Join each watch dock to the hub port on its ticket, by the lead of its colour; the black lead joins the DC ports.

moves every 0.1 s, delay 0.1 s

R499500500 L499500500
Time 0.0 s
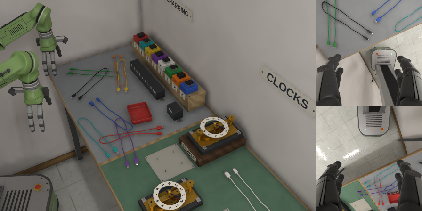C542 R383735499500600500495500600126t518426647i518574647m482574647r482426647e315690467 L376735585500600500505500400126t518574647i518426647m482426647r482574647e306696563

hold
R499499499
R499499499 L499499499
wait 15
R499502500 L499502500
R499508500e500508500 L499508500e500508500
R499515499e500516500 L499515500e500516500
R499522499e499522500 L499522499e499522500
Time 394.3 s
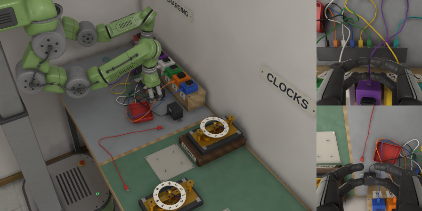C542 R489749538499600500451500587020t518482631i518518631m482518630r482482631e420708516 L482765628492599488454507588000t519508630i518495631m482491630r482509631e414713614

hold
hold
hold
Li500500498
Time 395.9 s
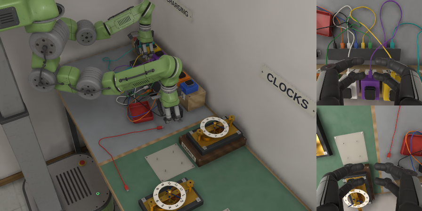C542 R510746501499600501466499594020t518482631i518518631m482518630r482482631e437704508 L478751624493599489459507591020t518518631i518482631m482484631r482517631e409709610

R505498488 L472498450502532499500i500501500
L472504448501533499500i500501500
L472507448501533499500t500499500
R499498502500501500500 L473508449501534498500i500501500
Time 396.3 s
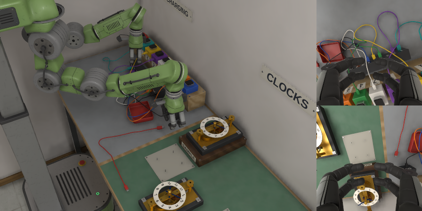C542 R512746497500600500466500594020t518482631i518518631m482518630r482482631e438704507 L467750603492600496503504600018t518517631i518483631m482484631r482516631e396710599

L475508448500534498500
R499499500 L476507448500533498500
L476507448500533497500
L476507449499532497500
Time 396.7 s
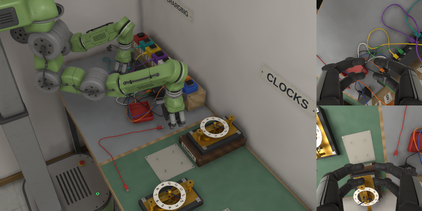C542 R512746497500600500467500594020t518482631i518518631m482518630r482482631e439703507 L456753581496600501551501586017t518516631i518484631m482484631r482516631e385714592

L479506454498529498500
L482505461498524499500
L487504471499518499500
L491503481499512499500
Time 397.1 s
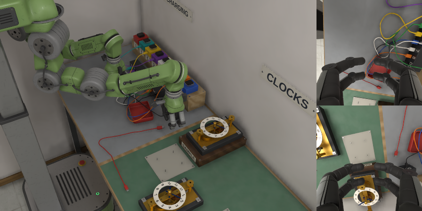C542 R512746497500600500467500594020t518482631i518518631m482518630r482482631e439703507 L448756562499600501581500559017t518516631i518484631m482484631r482516631e380716588

L495501490499506500500
Le493476502
Le493476502
Le493475504
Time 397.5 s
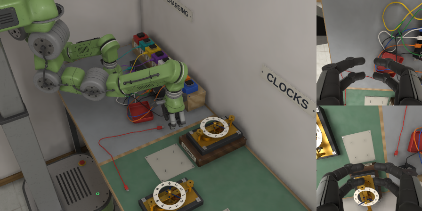C542 R512746497500600500467500594020t518482631i518518631m482518630r482482631e439703507 L447756558499600500585500552017t518516631i518484631m482484631r482516631e380717587

Le493475504
hold
B499498500
B498493500
B496485500
B493477500
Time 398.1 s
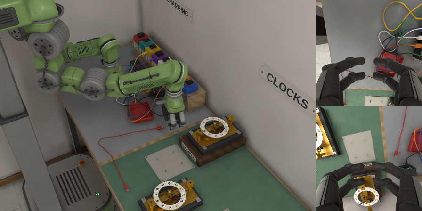C542 R512745496500600500467500594020t518482631i518518631m482518630r482482631e439703504 L447756557500600500585500552017t518516631i518484631m482484631r482516631e380717584

L500500497 B490469500
B488462499
B486456499
B485451499
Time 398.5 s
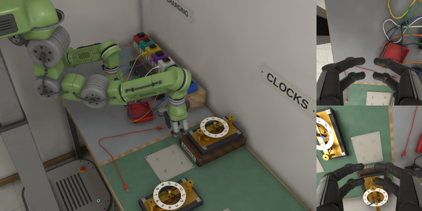C542 R515745481500600500467500595020t518482631i518518631m482518630r482482631e442703487 L450756542500600500585500552017t518516631i518484631m482484631r482516631e383717568

B483448500
B482445500
B482442500
B482441499
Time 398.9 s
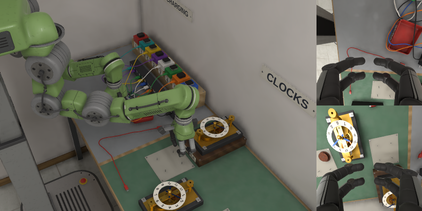C542 R520746456500600500467500595020t518482631i518518631m482518630r482482631e447703463 L455756518499600500585500552017t518516631i518484631m482484631r482516631e389717544

B482441499
B482442499
B482444500
B483449500
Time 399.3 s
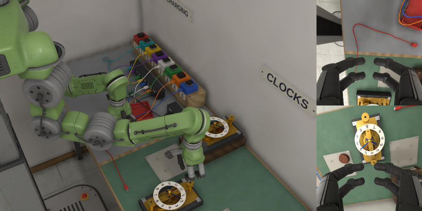C542 R526746430500600500468500595020t518482631i518518631m482518630r482482631e453703437 L461756491499600500586500552017t518516631i518484631m482484631r482516631e394717518

B485453500
B487458499
B489464499
R499499502 B491471500
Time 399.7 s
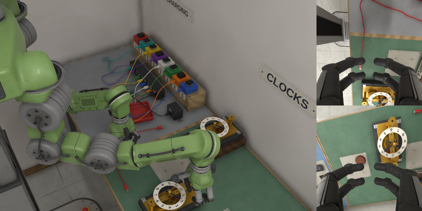C542 R529746409500600500468500595020t518482631i518518631m482518630r482482631e456703418 L464756471499600500586500552017t518516631i518484631m482484631r482516631e398717499

B493479500
B496486500
hold
hold
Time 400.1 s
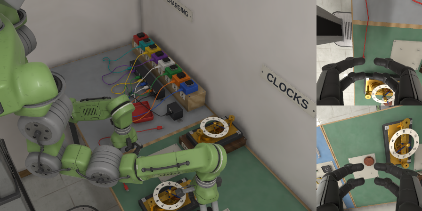C542 R531746401500600500468500595020t518482631i518518631m482518630r482482631e458703411 L466756462499600500586500552017t518516631i518484631m482484631r482516631e399717492

hold
hold
hold
hold
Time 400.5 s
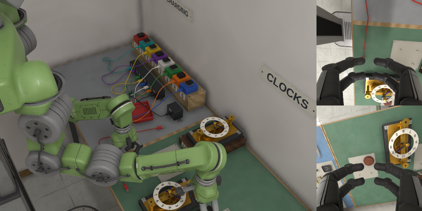C542 R531745402500600500468500595020t518482631i518518631m482518630r482482631e458703412 L466756463499600500586500552017t518516631i518484631m482484631r482516631e399717493

L497507498501501501500
L495516498503501501500
L493527497505502502500
L492534494505503503500
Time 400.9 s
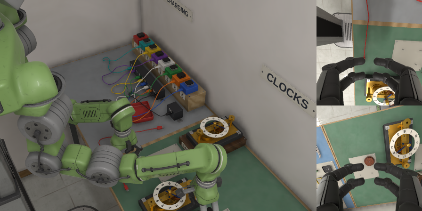C542 R531746401500600500468500595020t518482631i518518631m482518630r482482631e458703411 L465761462498600503586500551017t518516631i518484631m482484631r482516631e399719492

L491537493506503503500
L491534493506503503500
L493526495504503502500
L495517497502502501500
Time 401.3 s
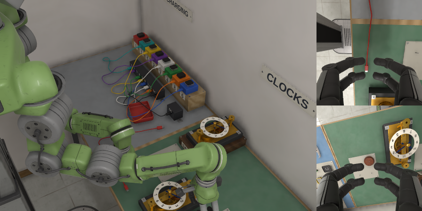C542 R531746401500600500468500595020t518482631i518518631m482518630r482482631e458703411 L462777459493599513588500547016t518516631i518484631m482484631r482516631e400724489

L496509499
hold
hold
L499499500500500500500
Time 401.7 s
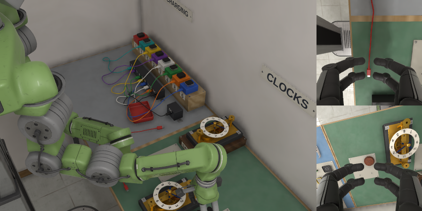C542 R531746401500600500468500595020t518482631i518518631m482518630r482482631e458703411 L461780459493599514589500546016t518516631i518484631m482484631r482516631e399724489

hold
hold
L499504500
L499508500
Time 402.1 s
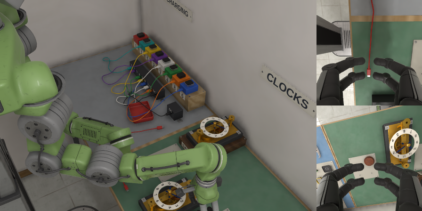C542 R531746401500600500468500595020t518482631i518518631m482518630r482482631e458703411 L461780459493599514589500546016t518516631i518484631m482484631r482516631e399725489

L498513501
L499517501
L499519500
L499516500
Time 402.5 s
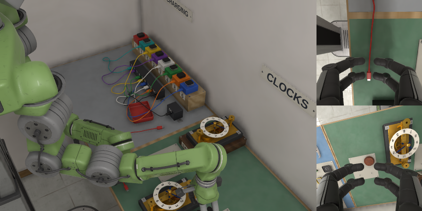C542 R531746401500600500468500595020t518482631i518518631m482518630r482482631e458703411 L461787459492599514589500546016t518516631i518484631m482484631r482516631e399727489

L499511500
L499506500500500499500
L499503500
hold
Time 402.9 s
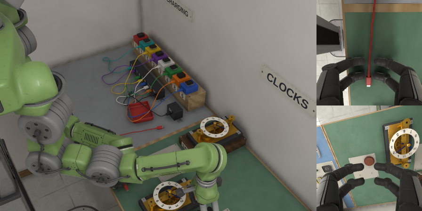C542 R531746401500600500468500595020t518482631i518518631m482518630r482482631e458703411 L461791459493599514589500546016t518516631i518484631m482484630r482516631e399728489

hold
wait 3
Lm500499501
Rt500501499i500498499m500499499r500501499 Lt500496500i500505500m500504501r500496501
Rt500506497i500490495m500491496r500510496 L498500501t500495500m500505500r500495500
